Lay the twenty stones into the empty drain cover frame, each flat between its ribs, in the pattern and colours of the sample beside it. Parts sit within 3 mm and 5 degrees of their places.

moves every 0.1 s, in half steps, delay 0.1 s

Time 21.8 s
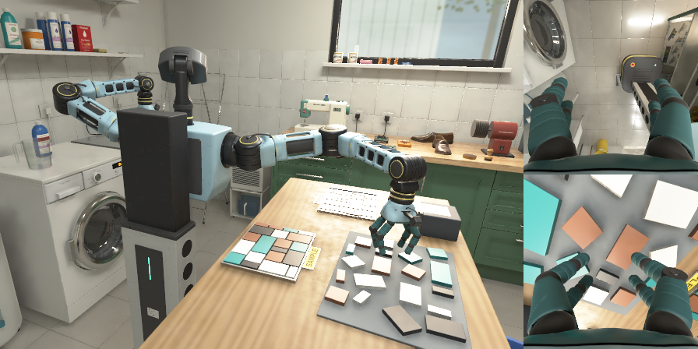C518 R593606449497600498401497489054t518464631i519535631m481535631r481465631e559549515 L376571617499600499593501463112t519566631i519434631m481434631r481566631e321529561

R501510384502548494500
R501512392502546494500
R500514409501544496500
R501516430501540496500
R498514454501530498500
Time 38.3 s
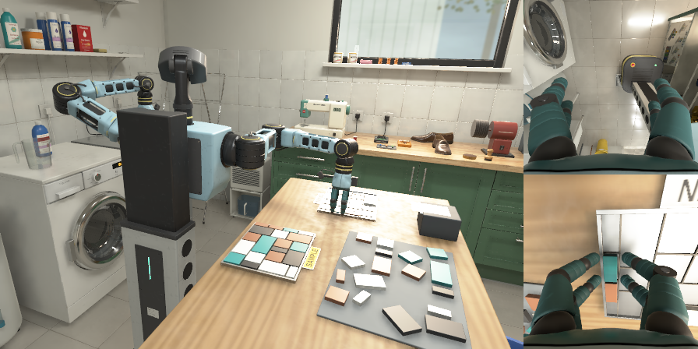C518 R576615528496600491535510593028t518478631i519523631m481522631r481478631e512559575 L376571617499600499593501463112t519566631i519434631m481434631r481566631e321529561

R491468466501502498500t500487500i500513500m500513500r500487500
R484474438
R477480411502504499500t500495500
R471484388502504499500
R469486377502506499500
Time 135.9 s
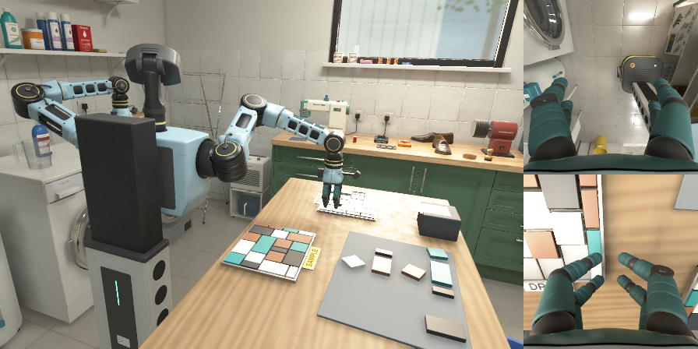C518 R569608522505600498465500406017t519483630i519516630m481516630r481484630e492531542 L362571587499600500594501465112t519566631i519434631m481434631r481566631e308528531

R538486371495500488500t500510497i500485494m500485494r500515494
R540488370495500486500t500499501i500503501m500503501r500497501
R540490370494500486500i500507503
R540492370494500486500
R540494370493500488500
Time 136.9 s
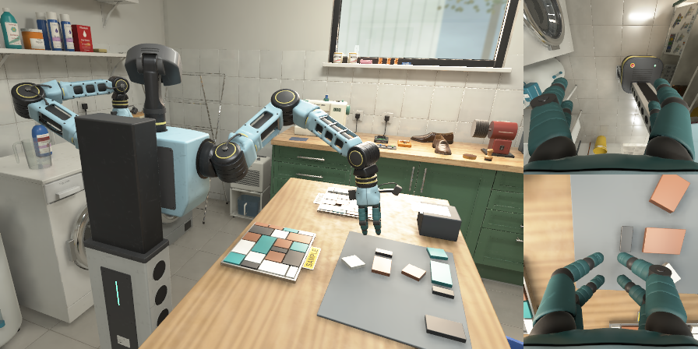C518 R587604468522597492465500406017t519483631i519517631m481517631r481483631e520524523 L362571586499600500594500465112t519566631i519434631m481434631r481566631e308528531

R540500370494500486500
R540500370494500486500
R540502370494500486500
R540502370495500486500
R540502370495500486500
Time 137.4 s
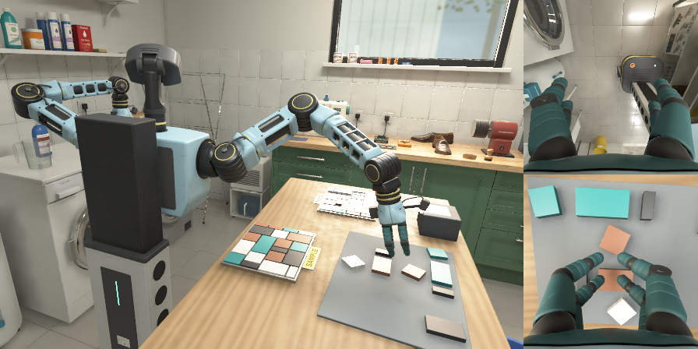C518 R596604440530595489465500406017t519483631i519517631m481517631r481483631e533525505 L362571586499600500594500465112t519566631i519434631m481434631r481566631e308528531

R541502368494500484500
R540504370494500484500
R540504370494500484500
R542504370494500486500
R542504369494500486500
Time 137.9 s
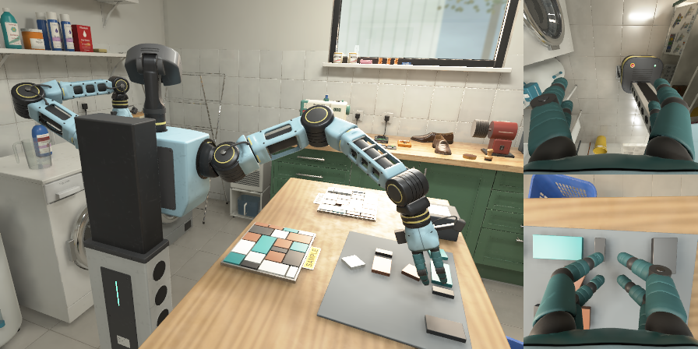C518 R605605413539591486465500406017t519483631i519517631m481517631r481483631e541532484 L362571586499600500594500465112t519566631i519434631m481434631r481566631e308528531

R539506374494500486500
R535506381494500484500
R529508402494500484500
R523510425494500486500
R515512454
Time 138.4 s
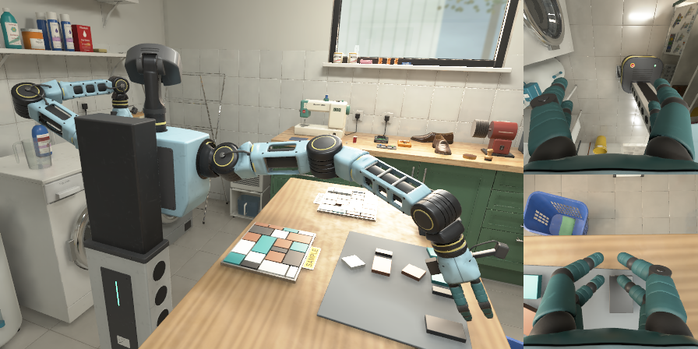C518 R614606388546587483465500406017t519483631i519517631m481517631r481483631e543548461 L362571586499600500594500465112t519566631i519434631m481434631r481566631e308528531

R506510477498500493500
R502508492
hold
hold
hold
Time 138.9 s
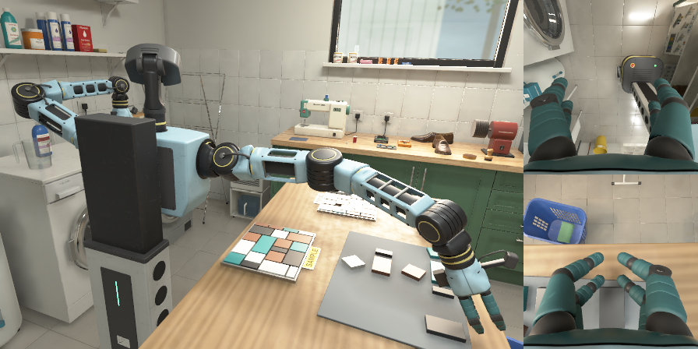C518 R616607384549585481465500406017t519483631i519517631m481517631r481483631e542555455 L362571587499600500594501465112t519566631i519434631m481434631r481566631e308528531

hold
R494514500
R492528500
R492536500
R492530500
R485516502
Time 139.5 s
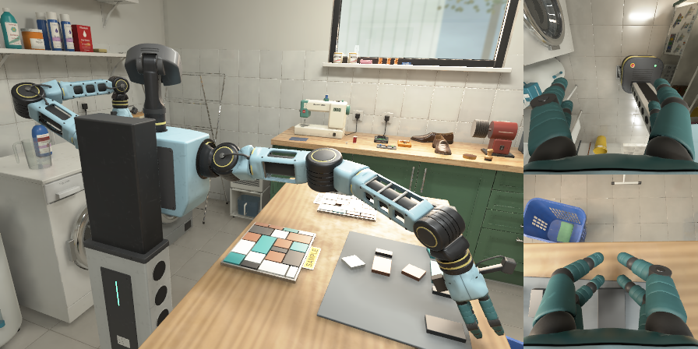C518 R615611384549585481465500406017t519483631i519517631m481517631r481483631e542555455 L362571586499600500594501465112t519566631i519434631m481434631r481566631e308528531

R473506507
R456500515
R442500521
R433502525
R433500525
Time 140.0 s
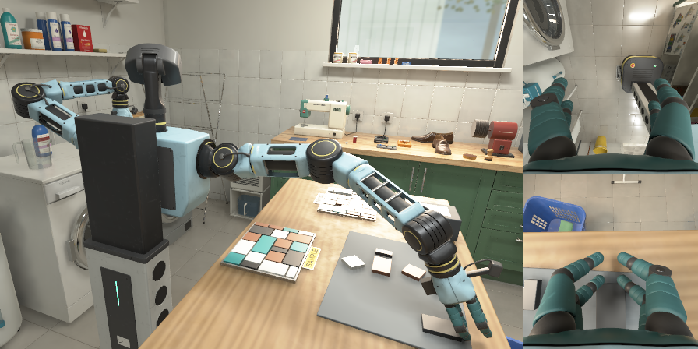C518 R610613385550584481465500407017t519483631i519517631m481517631r481483631e543549460 L362571586499600500594501465112t519566631i519434631m481434631r481566631e308528531

R450488517
R470474510t500494500i500506500m500506500r500494500
R482470503505500514500t500482500i500518500m500518500r500482500
R484476504510500525500t500482500i500518500
R478484506513500535500
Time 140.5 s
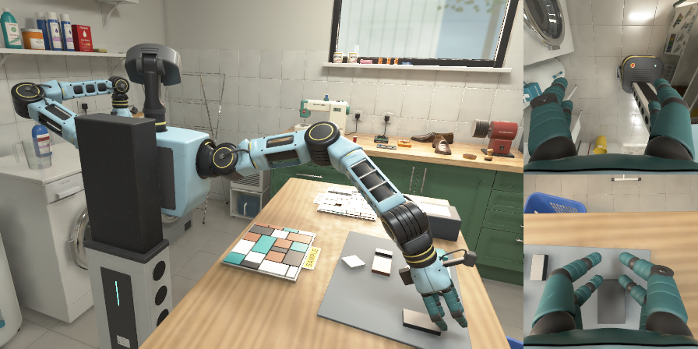C518 R601611389550585481465500406022t519480631i519519631m481519631r481480631e542540465 L362571586499600500594501465112t519566631i519434631m481434631r481566631e308528531

R469492508515500537500
R464496511515500537500m500503500r500497500
R459500512515500537500
R461504512514500539500
R466506509515502537500
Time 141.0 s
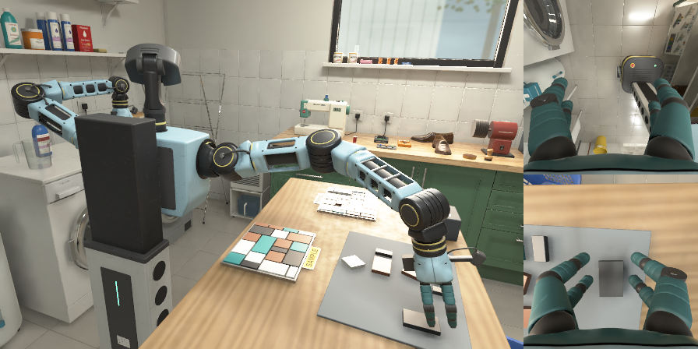C518 R595608391525596490465500406054t519464631i519535631m481535631r481465631e543545462 L362571586499600500594501465112t519566631i519434631m481434631r481566631e308528531

R473510507513502535500
R478514506513500528500
R484516506509500521500
R488514505
hold
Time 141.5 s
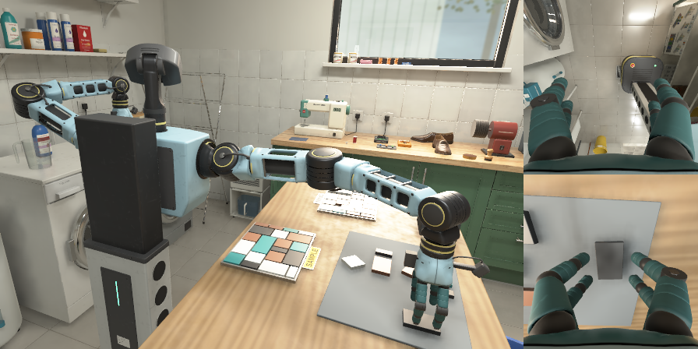C518 R590610393501600499464500407054t519464631i519535631m481535631r481465631e541555454 L362571586499600500594501465112t519566631i519434631m481434631r481566631e308528531

hold
hold
hold
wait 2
R495516503
R497530503
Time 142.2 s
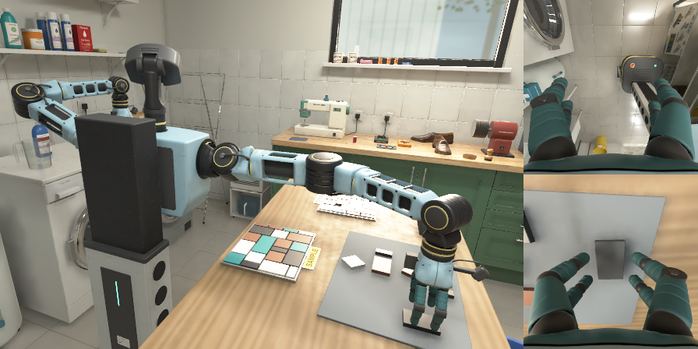C518 R590611393499600500464500407054t519464631i519535631m481535631r481465631e541556453 L362571586499600500594501465112t519566631i519434631m481434631r481566631e308528531

R497534503501498498500
R495530503t500505500i500495500m500495500r500505500
R495520503
Rt500505500i500495500m500495500r500505500
Rt500505500i500495500m500495500r500505500
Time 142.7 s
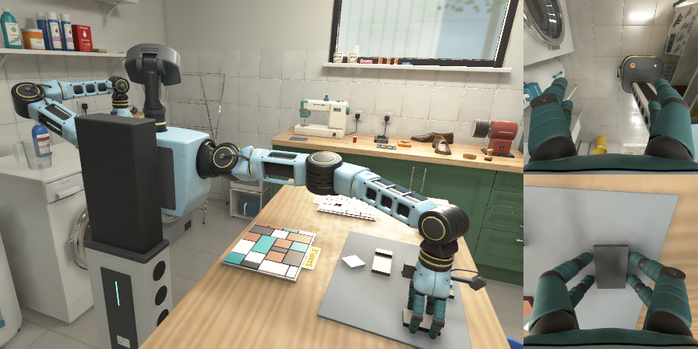C518 R590616394500600500465500406048t519468631i519533631m481533631r481468631e541556453 L362571586499600500594501465112t519566631i519434631m481434631r481566631e308528531

R496506501i500495500m500495500r500505500
Rt500504499i500493499m500493499r500506499
Rt500510497i500484496m500484496r500515496
Rt500516496i500475493m500476493r500524493
Rt500516496i500474492m500475493r500524493
R496498501t500515496m500476493
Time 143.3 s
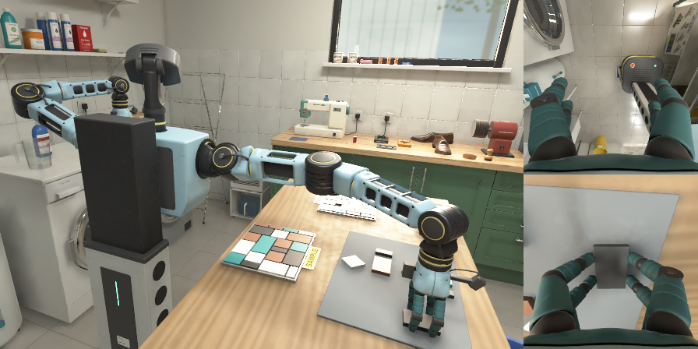C518 R590616394500600500465500406040t519473630i519529631m481529631r481472630e541557453 L362571586499600500594501465112t519566631i519434631m481434631r481566631e308528531

R496484501
R496462501t500514496i500475492r500522493
R493438502500500500500
R491436502
R491458504
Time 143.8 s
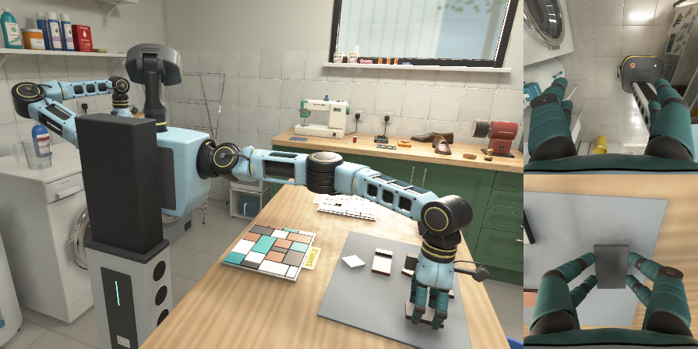C518 R590610394500600500465500406040t519473630i519529631m481529631r481472630e541556453 L362571586499600500594501465112t519566631i519434631m481434631r481566631e308528531

R493482502
hold
hold
hold
R493500502 B501500500
B508500500
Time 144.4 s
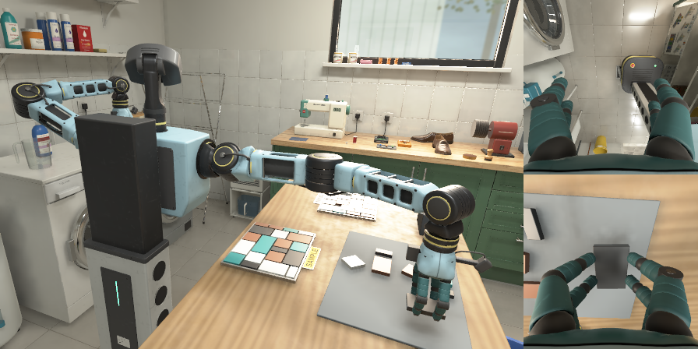C518 R590606394500600500465500406040t519473630i519529631m481529631r481472630e541556453 L362571586499600500594501465112t519566631i519434631m481434631r481566631e308528531

B522500500
B537500499
R486494515500500500500 B550498496
R479492517 B557497496
L491502495 B556499500
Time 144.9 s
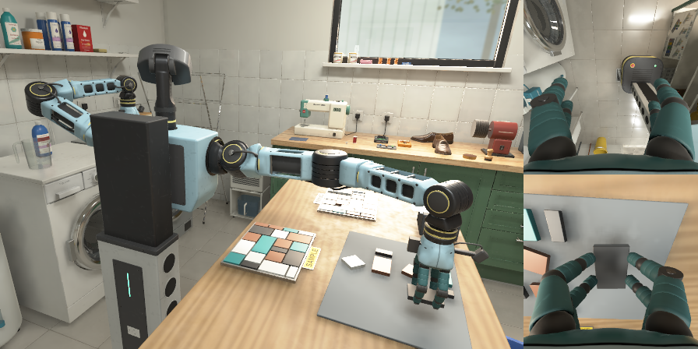C518 R595606405500600500465500406040t519473630i519529631m481529631r481472630e546555466 L367571599499600500594501465112t519566631i519434631m481434631r481566631e312529544

B550501502
B540501502
B527501502
R491498495 L486504492 B512501501
hold
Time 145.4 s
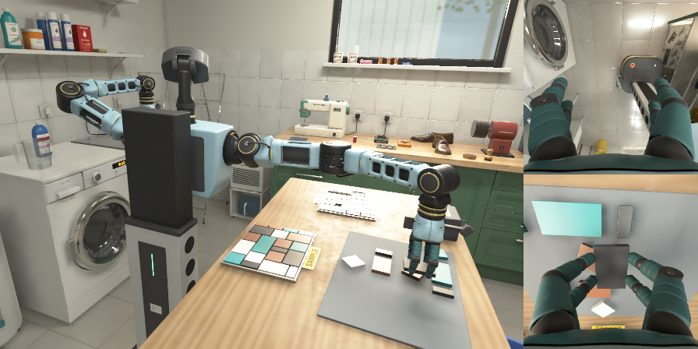C518 R603606429499600500464500407040t519473630i519529631m481529631r481472630e554555488 L376571623499600499593501465112t519566631i519434631m481434631r481566631e321529565

hold
R497502497 L491502493
R499500504
L493506502
hold
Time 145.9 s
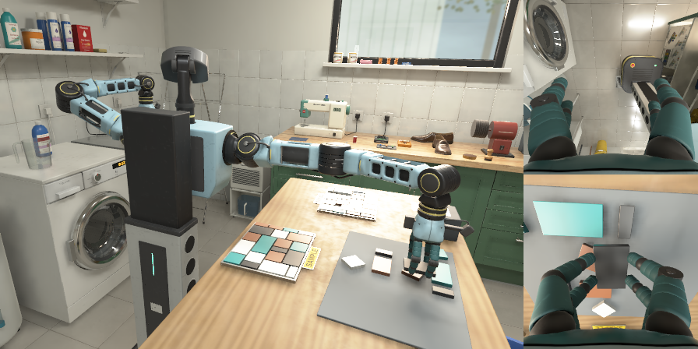C518 R603606429499600501464500407040t519473630i519529631m481529631r481472630e554556488 L376571622499600500594501465112t519566631i519434631m481434631r481566631e321529566

R491500502
hold
hold
hold
hold
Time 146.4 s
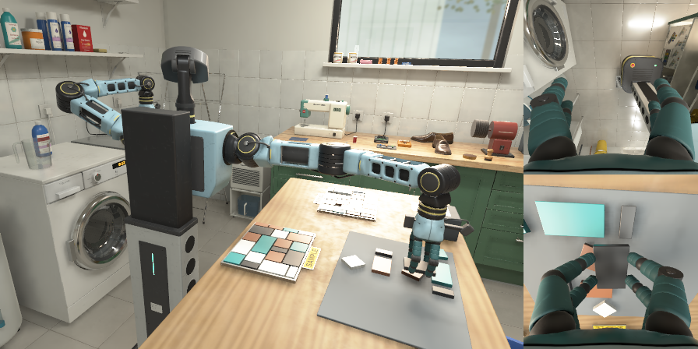C518 R603606429499600501464500407040t519473630i519529631m481529631r481472630e554556488 L376571622499600500594501465112t519566631i519434631m481434631r481566631e321529566

R491500502
R494498507499508498500
R491498526499518498500
R487498556498530499500
R481500590499534502500
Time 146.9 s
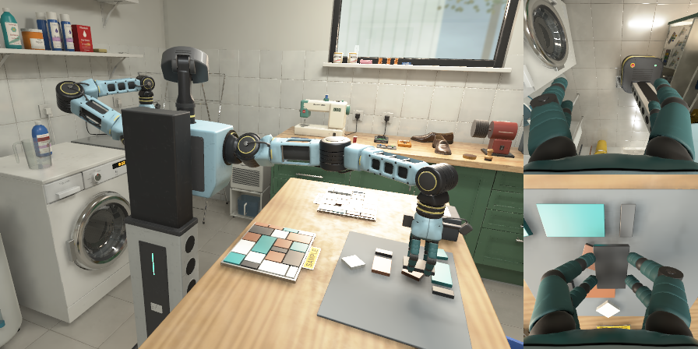C518 R603606431501600500459501409040t519473630i519529631m481529631r481472630e555553490 L376571622499600500594501465112t519566631i519434631m481434631r481566631e321529566

R476502616501536504500
R473504627501536504500
R472504631503538505500
R472502633503538505500
R472500633503538505500
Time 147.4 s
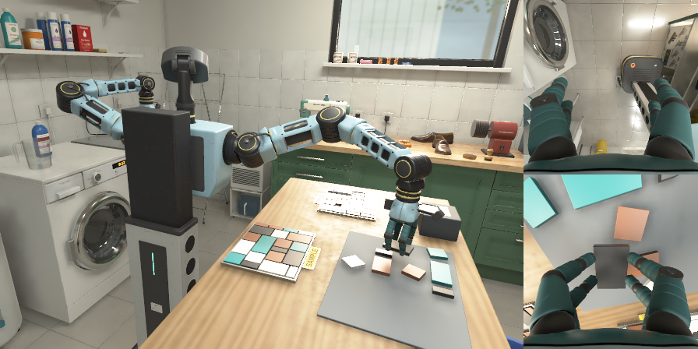C518 R599606455500600500436500423040t519473630i519529631m481529631r481472630e556536514 L376571623499600500594501465112t519566631i519434631m481434631r481566631e321529566

R470500631501538504500
R470498631501540504500
R471498629501540504500
R473498629501540502500
R473500629501538502500
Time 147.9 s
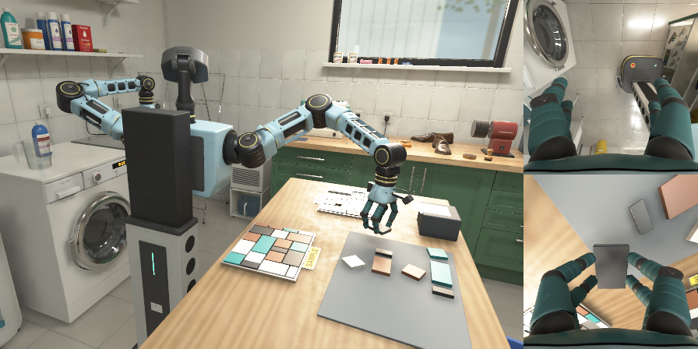C518 R594606483498600500417499444040t519473630i519529631m481529631r481472630e549529538 L376571623499600500594501465112t519566631i519434631m481434631r481566631e321529566

R473500629501538502500
R471500629501540504500
R473500629501540502500
R472502631501540502500
R473502629501538502500
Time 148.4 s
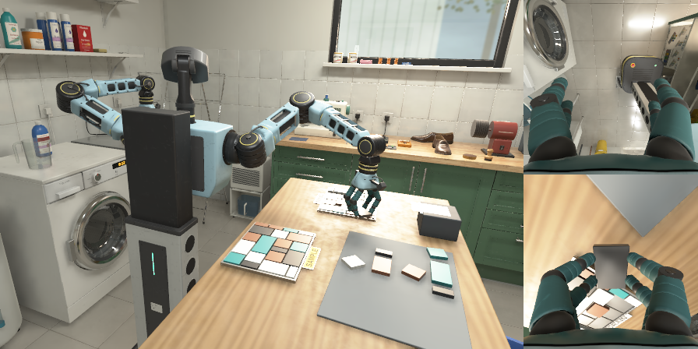C518 R589606510497600500405498470040t519473630i519529631m481529631r481472630e537528558 L376571622499600500594501465112t519566631i519434631m481434631r481566631e321529566

R473504629501538502500
R473504629501540502500
R473506629501540502500
R473508629501540504500
R472510631501538504500
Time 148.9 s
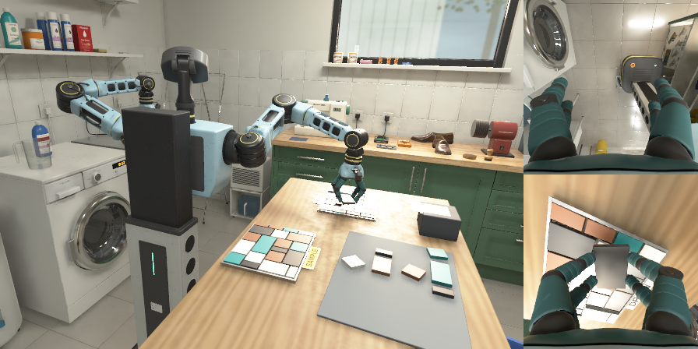C518 R584607538496600501400496498040t519473630i519529631m481529631r481472630e521532573 L376571622499600500594501465112t519566631i519434631m481434631r481566631e321529566

R473512627501540502500
R473514619501540502500
R476518601499538502500
R482520580499534502500
R487520555499526502500
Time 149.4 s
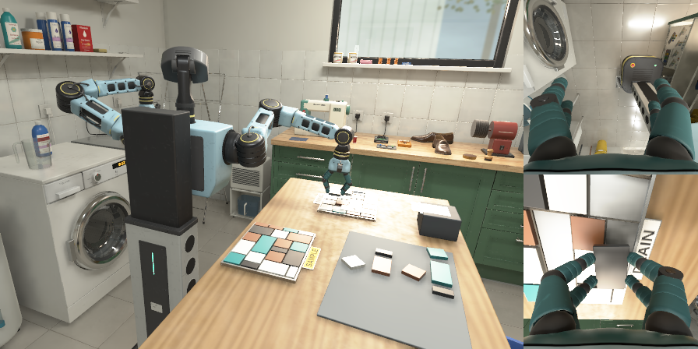C518 R579610562495600501403494526040t519473630i519529631m481529631r481472630e507538580 L376571623499600500594501465112t519566631i519434631m481434631r481566631e321529566

R492514529502516501500
R495508509
hold
hold
R496500499
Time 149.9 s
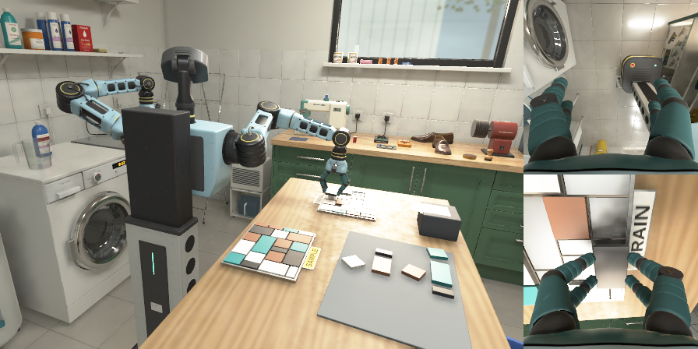C518 R578613568494600502406494534040t519473630i519529631m481529631r481472630e505540581 L376571622499600500594501465112t519566631i519434631m481434631r481566631e321529566

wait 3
R497504497
R497508495e524506496
R497512495
R497512495t500511498i500481495m500482495r500517496
R497510497t500504499i500493499m500494499r500506499
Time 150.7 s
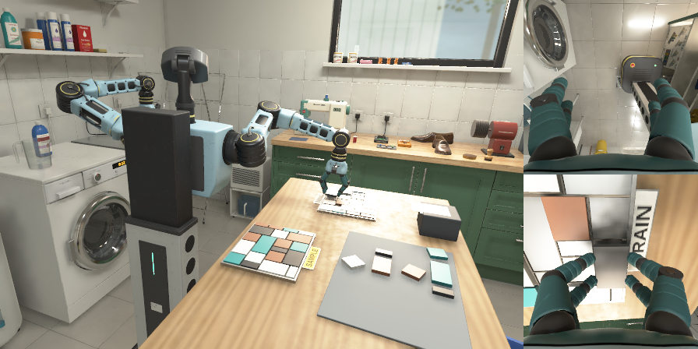C518 R578614567494600502406494534040t519473630i519529631m481529631r481472630e506540581 L376571622499600500594501465112t519566631i519434631m481434631r481566631e321529566

R497508497t500499500i500501500m500501500r500499500
R496504499t500497500i500503500m500503500r500497500
Rt500495500i500505500m500505500r500495500
R496498499t500494500i500505500m500506500r500494500
Rt500495500m500504500
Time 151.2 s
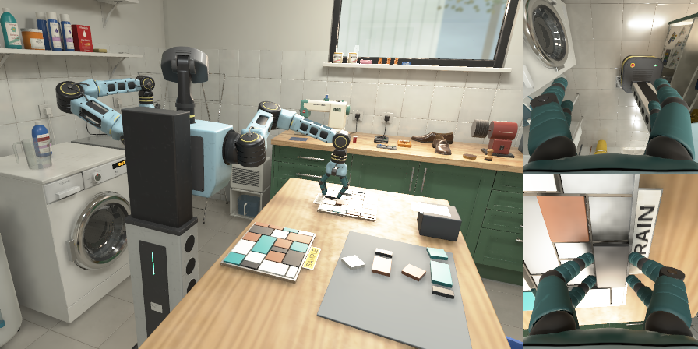C518 R578615567494600502406494534046t519470631i519532631m481532631r481469631e506540581 L376571622499600500594501465112t519566631i519434631m481434631r481566631e321529566

Ri500502500m500502500r500497500
R497498497
hold
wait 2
R496486499
R497472495500496500500t500506500i500494500m500494500r500506500
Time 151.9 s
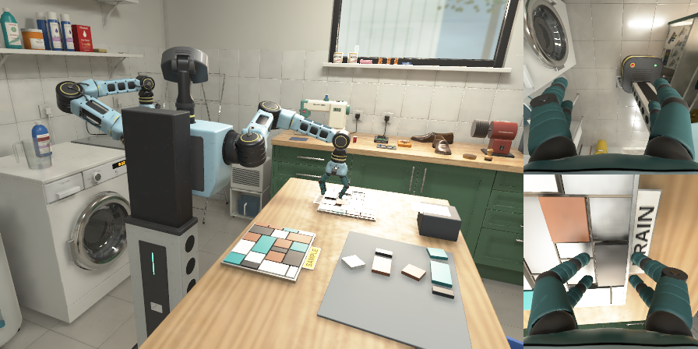C518 R578615567494600502406494534054t519465631i519535631m481535631r481465631e506540581 L376571622499600500594501465112t519566631i519434631m481434631r481566631e321529566

R498466477501484498500t500512500i500488500m500488500r500512500
R503468453501470498500t500506500i500495500m500495500r500505500
R507476421502458499500t500504500i500492499m500492499r500508499
R512480397502454499500t500503500i500496500m500496500r500504500
R513486379501452498500t500505500i500492499m500493499r500507499
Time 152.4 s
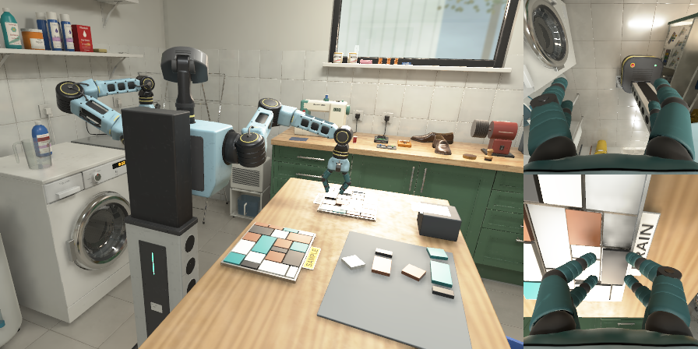C518 R579609561495600502402495521038t519473631i519528631m481528631r481473631e507537579 L376572623499600500594500465112t519566631i519434631m481434631r481566631e321529566

R515488371501452496500t500511498i500484496m500485496r500515496
R514490367499452496500t500502500i500496500m500496500r500504500
R516492366499452496500t500499501i500503501m500502501r500498501
R516494366499452498500i500507502
R517496364499452498500
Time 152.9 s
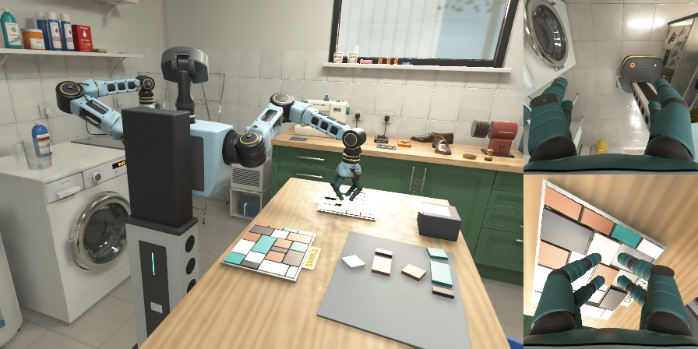C518 R583607535496600502401496486022t519479630i519518630m481518630r481482630e520531572 L376571622499600500594500465112t519566631i519434631m481434631r481566631e321529566

R515498363499452498500t500499500
R516500366499452496500
R514502365499452496500
R516502366499452496500
R516504366499452498500
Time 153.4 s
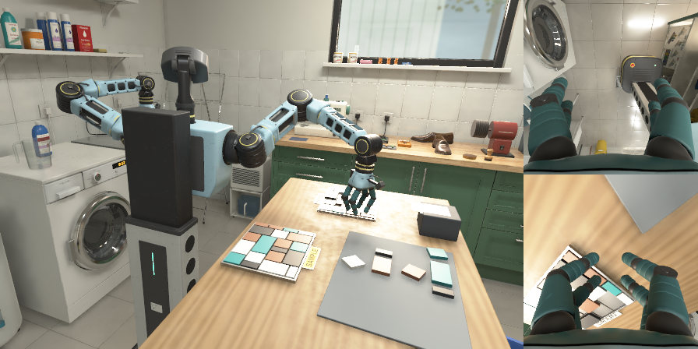C518 R587606507497600502412498452029t519477631i519523631m481523631r481478631e536527557 L376571622499600500594500465112t519566631i519434631m481434631r481566631e321529566

R517506364499454496500
R517508364499454496500
R516508366499452496500
R514510373497452495500
R513512385497452495500
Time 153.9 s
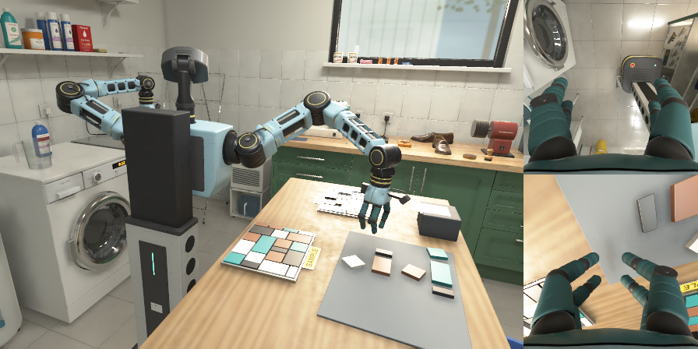C518 R591607479498600502434500425029t519477631i519523631m481523631r481478631e549526536 L376571622499600500594500465112t519566631i519434631m481434631r481566631e321529566

R509514409497458497500
R507514431497464497500
R503512459497476497500
R501510482
hold
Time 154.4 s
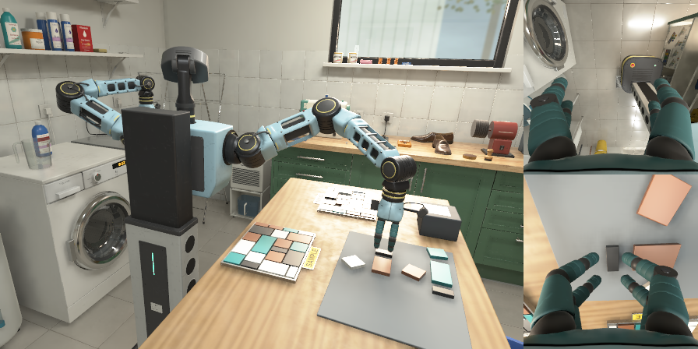C518 R593610460499600500458500409029t519477631i519523631m481523631r481478631e554530521 L376571622499600500594500465112t519566631i519434631m481434631r481566631e321529566

hold
hold
R496514499
R496528499
R496534499
